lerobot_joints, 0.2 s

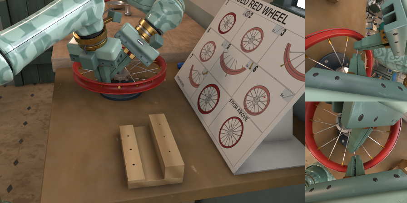R joints 92 -4 -69 70 -136 104 132, 540 131 75, 3 34 -94, 100 -8 0, 2. L joints 111 25 -113 54 -78 126 86, 544 168 81, -58 -42 -70, -74 -9 67, 0. Torso joints 223. Base. Camera 806 -490 406, -19 84 -50, 97 24 3
{"right_j1.pos": 92.4, "right_j2.pos": -3.8, "right_j3.pos": -69.4, "right_j4.pos": 70.1, "right_j5.pos": -135.5, "right_j6.pos": 104.1, "right_j7.pos": 131.6, "right_grip.pos": 2, "left_j1.pos": 110.9, "left_j2.pos": 25.5, "left_j3.pos": -112.8, "left_j4.pos": 54.2, "left_j5.pos": -77.6, "left_j6.pos": 126.1, "left_j7.pos": 85.8, "left_grip.pos": 0, "t1.pos": 222.7, "forward.pos": 0.0, "left.pos": 0.0, "turn_left.pos": 0.0}

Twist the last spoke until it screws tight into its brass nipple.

{"right_j1.pos": 92.4, "right_j2.pos": -3.7, "right_j3.pos": -69.5, "right_j4.pos": 70.2, "right_j5.pos": -135.6, "right_j6.pos": 104.2, "right_j7.pos": 131.6, "right_grip.pos": 0, "left_j1.pos": 112.1, "left_j2.pos": 30.5, "left_j3.pos": -108.9, "left_j4.pos": 64.4, "left_j5.pos": -77.8, "left_j6.pos": 114.3, "left_j7.pos": 92.0, "left_grip.pos": 0, "t1.pos": 222.6, "forward.pos": 0.0, "left.pos": 0.0, "turn_left.pos": 0.0}
